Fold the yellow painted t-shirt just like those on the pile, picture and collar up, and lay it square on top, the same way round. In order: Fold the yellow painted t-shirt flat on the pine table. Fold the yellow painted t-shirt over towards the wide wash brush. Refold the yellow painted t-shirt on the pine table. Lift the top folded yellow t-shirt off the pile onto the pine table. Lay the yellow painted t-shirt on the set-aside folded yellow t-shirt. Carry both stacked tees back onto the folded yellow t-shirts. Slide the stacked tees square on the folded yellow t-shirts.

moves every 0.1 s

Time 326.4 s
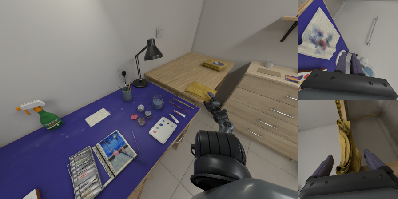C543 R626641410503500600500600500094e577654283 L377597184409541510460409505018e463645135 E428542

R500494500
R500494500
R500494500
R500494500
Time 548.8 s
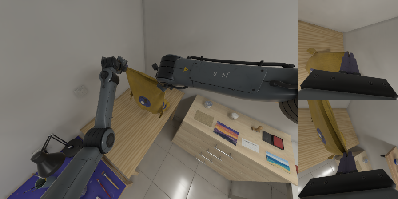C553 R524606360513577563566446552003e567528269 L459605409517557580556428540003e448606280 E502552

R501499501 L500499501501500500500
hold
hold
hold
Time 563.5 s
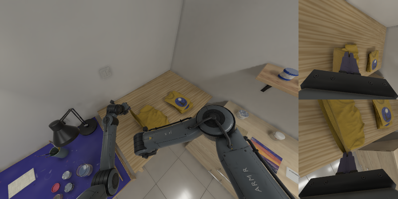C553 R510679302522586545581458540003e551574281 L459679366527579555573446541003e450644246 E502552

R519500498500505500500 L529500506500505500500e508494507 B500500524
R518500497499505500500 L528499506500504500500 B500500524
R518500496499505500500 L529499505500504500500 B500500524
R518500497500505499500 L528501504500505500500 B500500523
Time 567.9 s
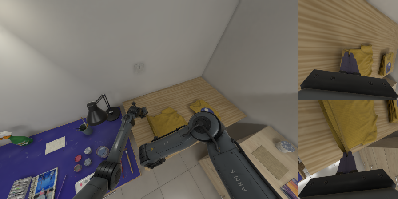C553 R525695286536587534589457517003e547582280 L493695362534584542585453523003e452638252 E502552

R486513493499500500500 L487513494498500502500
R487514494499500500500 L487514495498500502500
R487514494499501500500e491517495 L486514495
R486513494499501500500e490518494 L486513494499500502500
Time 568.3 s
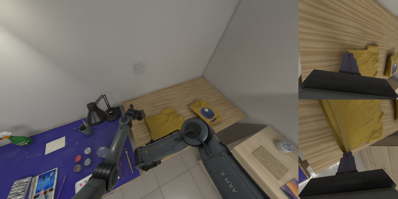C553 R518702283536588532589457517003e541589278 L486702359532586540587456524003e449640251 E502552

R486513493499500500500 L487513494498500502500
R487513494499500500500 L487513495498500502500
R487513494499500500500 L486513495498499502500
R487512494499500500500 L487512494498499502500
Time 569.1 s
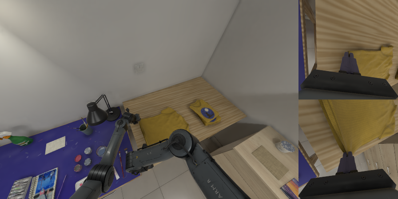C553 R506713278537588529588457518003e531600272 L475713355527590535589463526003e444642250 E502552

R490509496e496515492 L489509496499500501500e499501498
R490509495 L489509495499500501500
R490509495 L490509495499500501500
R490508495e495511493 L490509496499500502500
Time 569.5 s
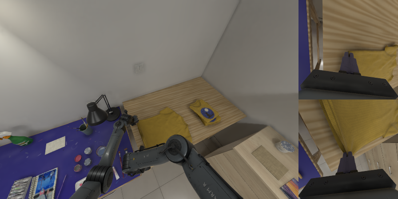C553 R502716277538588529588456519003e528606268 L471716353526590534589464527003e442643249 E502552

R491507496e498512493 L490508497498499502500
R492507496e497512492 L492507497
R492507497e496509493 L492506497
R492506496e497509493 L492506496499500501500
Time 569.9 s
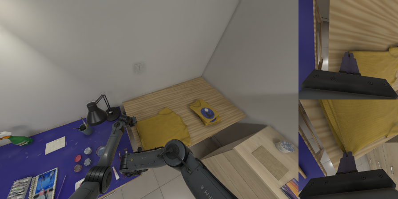C553 R498720275538588529588456518003e526611265 L466720351524591532590466528003e441643248 E502552

R492506496e498509493 L493506497
R493506497e497508493 L493505498499500501500
R494505497e498508494 L493505497
R494504497e499507494 L494505497499500501500
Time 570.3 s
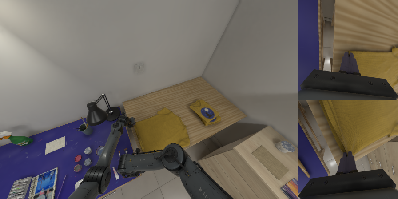C553 R495722274538588529588456518003e525615262 L463722350523592531590468529003e440643248 E502552

R495505497e499506494 L494505498
R495504498e498506494 L495503499
L497502499
R499501499
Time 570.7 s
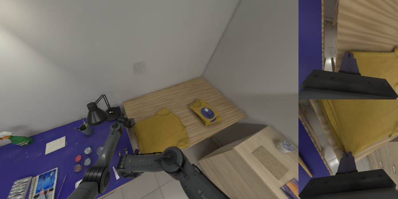C553 R493724273538588529588456518003e524617260 L462724349523592530590468529003e439643248 E502552

hold
hold
hold
R499503499
R499505499e502506496 L500500500501500501500
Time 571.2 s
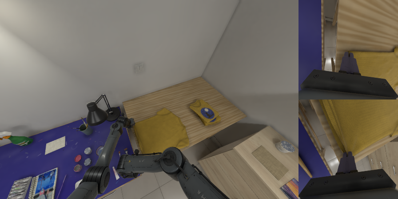C553 R493724273538588529588456519003e523618259 L462724349523592530590468529003e439643248 E502552

R499506498e503509495 L500500500502500501500
R500507498500500500510e502507496 L500501500503499501500
R500504498500500500509e501504497 L500500500503499502500
R500501499500500500519 L499500500503500502500
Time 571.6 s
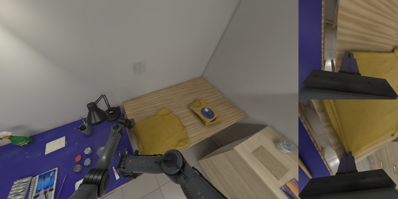C553 R493726272538588529588456519011e524621257 L462724349521592535591469528003e438645246 E502552

L500500501504500501500
L500501500503499501500
L500501499503499501500
L500501499503500502500
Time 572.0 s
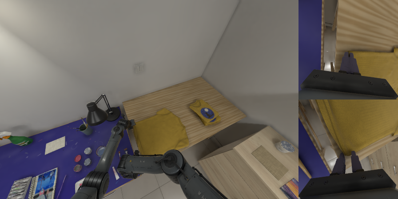C553 R493727272538588529588456519022e524621257 L462724349519590539591469527003e438646243 E502552

R497498499 L499501499503499502500
R496494498 L499500500503499501500
R496491497 L499500500503500501500
R497490497 L500500500503500501500
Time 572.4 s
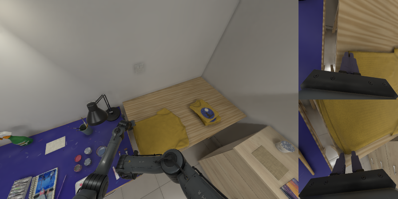C553 R492724271537588529588457518022e524620258 L462724349517588544592469526003e437647241 E502552

R496490497 L500500500503499501500
R496490497 L500500500503499502500
R495491497e494490504
R497492498500500500518e493488505 L500501500502500501500
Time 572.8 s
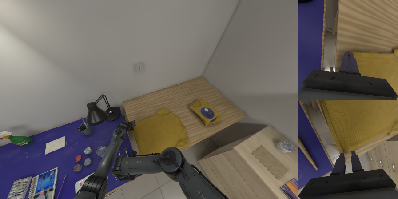C553 R490719270537588529588457519022e522617259 L462724349515587547592470526003e437648239 E502552

R502494504500502501500e502491507 L500500500
R507495508500504502500
R510495511500505503500
R509495512500506504500
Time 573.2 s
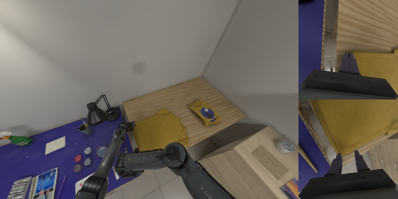C553 R493717274536590527591460513040e525614263 L462724349515587548592470526003e437649238 E502552

R510495513501506504500
R511494513501506504500
R511493514500507504500
R512494515500507504500
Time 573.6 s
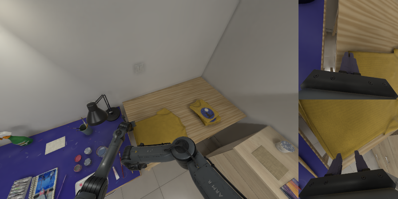C553 R498714279533591524594466503040e534612268 L462724349515587548592470526003e437649238 E502552

R512493516501507504500e517488512
R513493516501508504500e515483513
R513493517500508505500e518486511
R513493517500508505500
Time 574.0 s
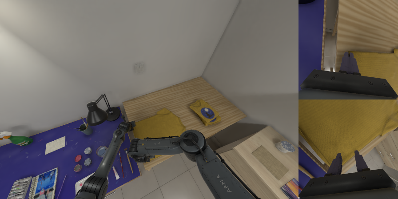C553 R503711287529593522596472491040e542606273 L462724349515587548592470526003e437649238 E502552

R514492517501508505500
R514492517501508505500
R514492518500508505500
R514492519500508505500
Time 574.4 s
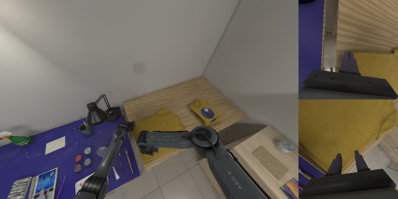C553 R509708293525595519596479480040e553602275 L462724349515587548592470526003e437649238 E502552

R514492519501509505500
R514492518501509505500
R514492518501508505500
R515492519501508506500
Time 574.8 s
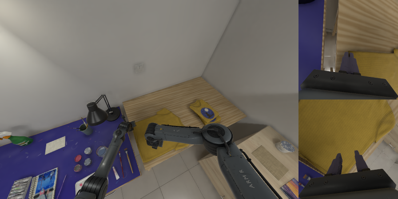C553 R516704303519597518593488466040e563599276 L462724349515587548592470526003e437649238 E502552

R515491519500509506500
R514491519500509505500
R513492518501508505500
R514492518501508505500
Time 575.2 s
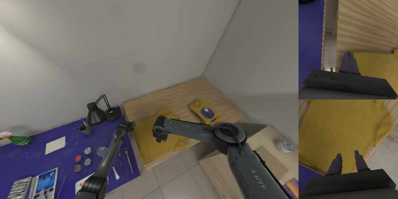C553 R523700311513598517589496454040e572597276 L462724349515587548592470526003e437649238 E502552

R514492517501508505500
R513492518501508505500
R513493517500508505500
R513493517500508504500
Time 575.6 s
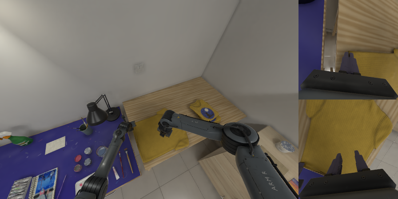C553 R529697318508598516582503443040e579595275 L462724349515587548592470526003e437649238 E502552

R512493516501507504500
R511493515501507504500
R511493515501507504500
R510494514501506504500
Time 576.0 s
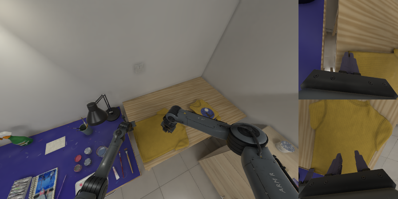C553 R534694325504598517575508435040e584593274 L462724349515587548592470526003e437649238 E502552

R511494513500506504500
R510494512500506504500
R508495512501505503500
R508496511501505503500
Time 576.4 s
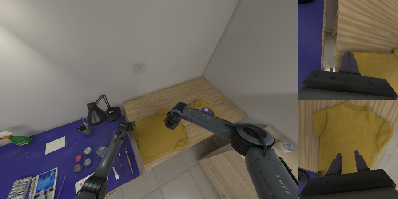C553 R538691330500598518569513429040e587592273 L462724349515587548592470526003e437649238 E502552

R504497506
hold
hold
hold
hold
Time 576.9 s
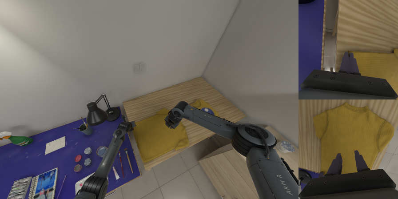C553 R539691331499598518568514428040e588592273 L462724349515587548592470526003e437649238 E502552

hold
R500500500 Le496502501
hold
Re501504500 Le499506498
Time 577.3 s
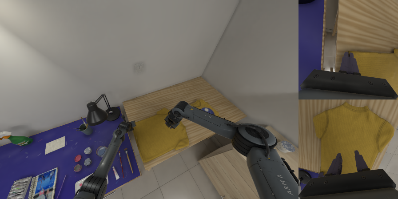C553 R539690331499598518568514428040e588592273 L462724349515587548592470526003e436649238 E502552

Re502505500 L500499500e500509497
Re502505501 Le499511497
Re502504501 Le499512497
Re503506501 Le500514497
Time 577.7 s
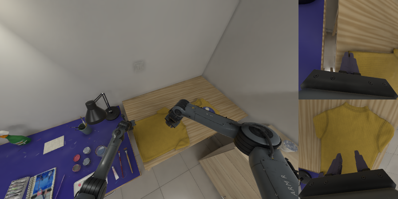C553 R539685331499598518568514427040e589589273 L462719349515587548592470526003e435649237 E502552

R500499500e503507501 Le500515497
Re503507501 Le500516497
Re503508501 Le500518497
Re503509501 Le500519498
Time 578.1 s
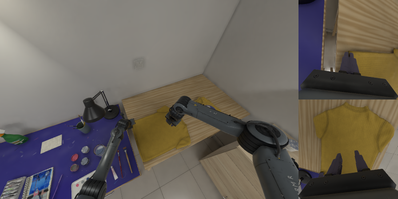C553 R539678331499598518568514428040e591586273 L462712349515586548592470526003e435649235 E502552

Re503509501 Le500520498
Re502509501 Le501520498
R500499500e502510501 Le501520499
Re502510501 Le501520499
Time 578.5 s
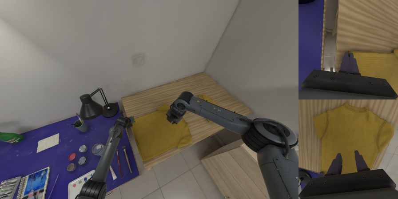C553 R539669331499598518567514427040e592581273 L462703349515586548592470526003e435649234 E502552

Re502510501 Le502520500
Re501510501 Le503520500
Re501510501 Le503520501
Re501510500 Le503520501
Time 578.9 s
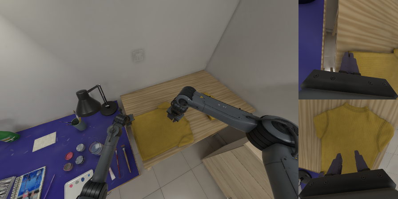C553 R539661331499598518568514428040e593577273 L462694349515587548592470526003e437649234 E502552

Re501510500 Le503519502
Re500510500 Le503518502
Re500509500 Le504518502
Re500509500 Le504518503
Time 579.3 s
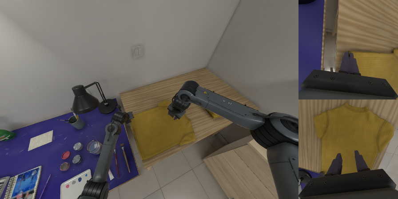C553 R539652331499598518568514428040e594572273 L462685349515586548592470525003e438649235 E502552

Re500510500 Le505518503
Re500510500 Le505518503
Re499510500 Le505518504
Re499508500 Le505518505
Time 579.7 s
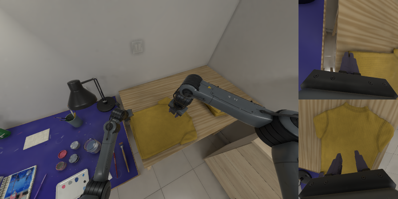C553 R539644331499598518568514428040e594569273 L462678349515586548592470525003e440650236 E502552

R500501500e499505500 Le506518505
R500501500e499504499 Le506518505
Re498503499 Le506517505
Re498502499 Le504514505
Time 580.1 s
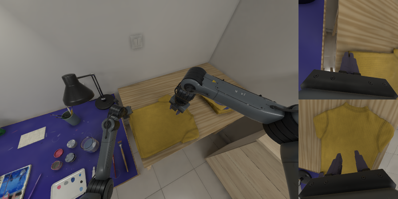C553 R539634331499598518568514428040e594561272 L462668349515587548592470525003e443647238 E502552

Re498502499 Le503511504
Re499501499 Le503509503
R500501500e499501499 L500501500e503507503
Re499501500 Le502506502
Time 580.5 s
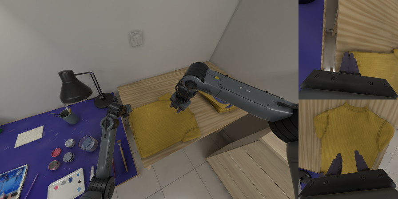C553 R539630331499598518568514428040e594557272 L462663349515587548592470526003e445647239 E502552

hold
Re499501500 L500501501e501504502
hold
hold
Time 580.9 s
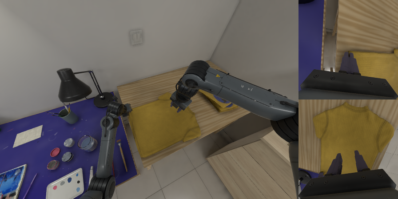C553 R539628331499598518568514428040e594556272 L462662349515587548592470526003e445647240 E502552

hold
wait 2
R501501500
R503500499 L502500500 B500500502
R505500499500501500500 L505500501500501500500 B500500504
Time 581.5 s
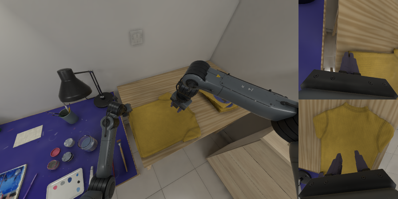C553 R540628331499598518568514428040e594556271 L462662349515587548592470526003e445647240 E502552

R506500498500502500500 L508500502 B500500507
R508500497500502500500 L510500502500502500500 B500500509
R511500496500502500500 L512500503500503500500 B500500511
R513500496500502500500 L515500503500503500500 B500500513
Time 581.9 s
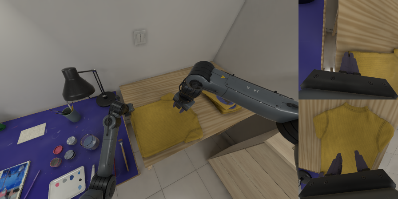C553 R543628330500598518566514426040e597556270 L466662350516587547593470523003e446646241 E502552

R515500495500503500500 L517500503500503500500 B500500515
R516501494500504500500e513498492 L519501503500503500500 B500500516
R517501494499504500500e513495491 L520500503500503500500 B500500518
R519500493499504500500 L522500503500504500500 B500500519
